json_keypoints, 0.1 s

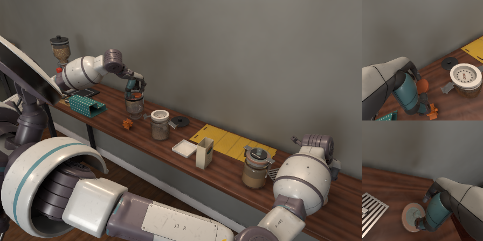R 791 -754 83, -1 0 -100, 80 -61 -1, 35, tips 22 20 153, 22 96 154, 9 54 93. L 772 176 207, 0 1 -100, -100 -6 0, 26, tips 25 -26 133, 25 -91 135, 9 -55 79. Base. Camera -145 -691 834, 72 46 -53, 55 -84 2
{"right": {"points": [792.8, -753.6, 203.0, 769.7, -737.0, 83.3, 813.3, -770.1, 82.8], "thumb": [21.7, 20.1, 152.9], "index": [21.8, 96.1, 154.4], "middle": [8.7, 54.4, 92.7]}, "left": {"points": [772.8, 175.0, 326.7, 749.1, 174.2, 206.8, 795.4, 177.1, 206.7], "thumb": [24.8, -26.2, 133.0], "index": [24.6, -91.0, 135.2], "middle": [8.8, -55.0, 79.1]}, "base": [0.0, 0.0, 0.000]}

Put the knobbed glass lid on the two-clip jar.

{"right": {"points": [792.8, -753.8, 202.9, 769.7, -737.0, 83.2, 813.4, -770.2, 82.7], "thumb": [21.8, 19.9, 152.9], "middle": [9.4, 54.4, 92.9]}, "left": {"points": [777.8, 125.2, 314.7, 761.8, 126.8, 194.8, 792.9, 125.2, 194.7], "thumb": [24.9, -30.1, 131.8], "index": [25.8, -85.4, 133.4], "middle": [8.8, -55.1, 79.0]}}
